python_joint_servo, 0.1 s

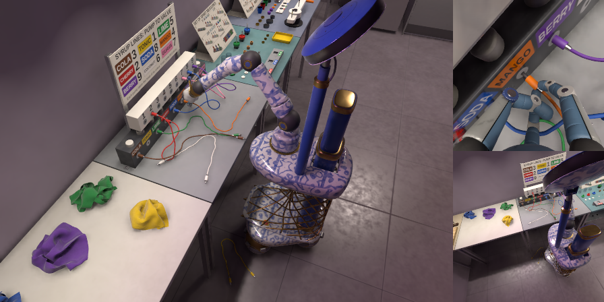R joints 16 38 20 98 -79 29 -127, 686 -93 925, 57 -33 -75, -82 -26 -51, 36, tips 0 28 101, 8 23 147, -11 23 147. Torso joints 497. Base. Camera -143 1226 2169, 27 -62 -74, -92 -39 -1
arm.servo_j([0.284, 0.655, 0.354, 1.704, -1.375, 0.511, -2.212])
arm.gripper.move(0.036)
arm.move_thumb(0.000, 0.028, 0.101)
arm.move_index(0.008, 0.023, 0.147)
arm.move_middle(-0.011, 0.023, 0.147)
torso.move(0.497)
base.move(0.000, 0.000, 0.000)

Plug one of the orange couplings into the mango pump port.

arm.servo_j([0.278, 0.686, 0.349, 1.656, -1.390, 0.499, -2.213])
arm.gripper.move(0.022)
arm.move_thumb(0.000, 0.029, 0.102)
arm.move_index(0.000, 0.005, 0.143)
arm.move_middle(-0.002, 0.004, 0.143)
